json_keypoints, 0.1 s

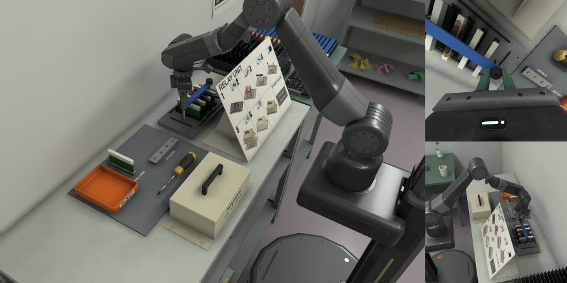R 681 -27 105, -1 0 -100, -65 76 0, 26. Base. Camera 74 901 934, 34 -66 -68, -87 -50 5
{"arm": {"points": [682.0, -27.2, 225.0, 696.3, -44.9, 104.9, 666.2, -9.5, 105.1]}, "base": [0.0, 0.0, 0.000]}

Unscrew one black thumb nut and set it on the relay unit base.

{"arm": {"points": [681.9, -26.2, 226.6, 690.4, -30.2, 106.6, 671.8, -22.8, 106.7]}}
